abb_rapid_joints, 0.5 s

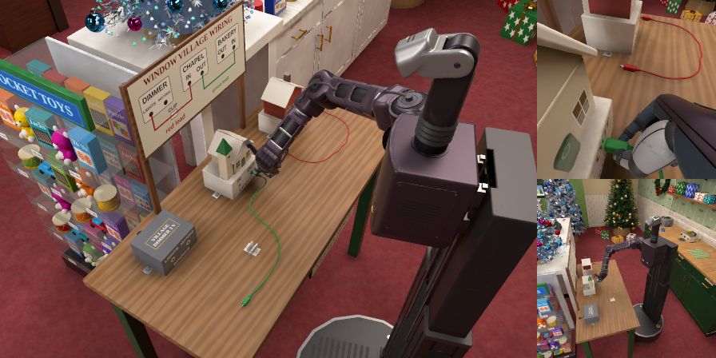R joints 68 44 -123 77 -133 59 17, 486 -358 45, 55 1 -83, -45 -83 -31, 1, tips 11 29 103, 13 48 105, 6 38 53, -9 37 47, -19 35 42. Torso joints 815. Base. Camera 179 689 1189, 17 -66 -73, -97 -25 0
MoveAbsJ [67.8,44.1,-123.1,76.9,-133.3,58.5,17.5], vmax, fine, tool0;
g_MoveTo 1.1;
Set_thumb [10.7,29.3,103.2];
Set_index [13.3,48.3,105.5];
Set_middle [5.7,37.6,53.1];
Set_ring [-8.6,36.7,46.7];
Set_little [-18.9,35.3,42.4];
Set_torso [814.7];
Set_base [0.0,0.0,0.0];

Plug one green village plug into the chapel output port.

MoveAbsJ [68.3,47.2,-125.2,81.3,-140.7,54.8,14.4], vmax, fine, tool0;
g_MoveTo 0.3;
Set_thumb [20.5,52.3,93.2];
Set_index [18.4,23.7,93.1];
Set_middle [5.7,37.6,53.0];
Set_ring [-8.7,36.3,47.0];
Set_little [-18.5,35.3,42.9];
Set_base [0.1,-0.1,0.0];
